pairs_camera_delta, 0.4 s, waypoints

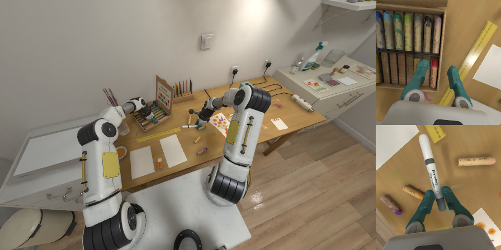R 65 2 849, -35 58 74, -7 -80 59, 14. L -236 -47 864, 22 37 90, 51 74 -43, 38. Camera 1513, 0 -60 -80

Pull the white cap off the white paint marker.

R: position x=+0 y=+0 z=+0 grip=-14 | L: position x=+157 y=+24 z=-43 rotation rx=-3.9 ry=+15.0 rz=+15.8
